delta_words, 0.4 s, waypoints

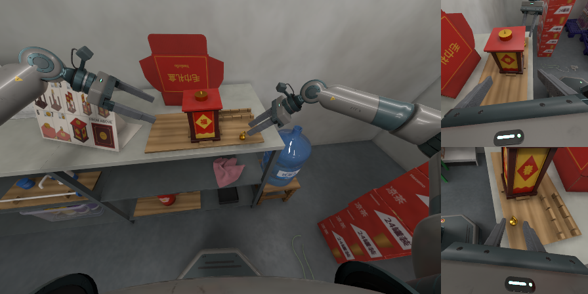R 136 429 496, -65 75 15, 22 0 97, 48. L -255 306 466, 72 64 25, 33 0 -95, 128. Base. Camera 1350, 0 74 67, 100 0 0

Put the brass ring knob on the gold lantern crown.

R left 32 down 50 away 7 tipaway 0 L right 0 B500500500
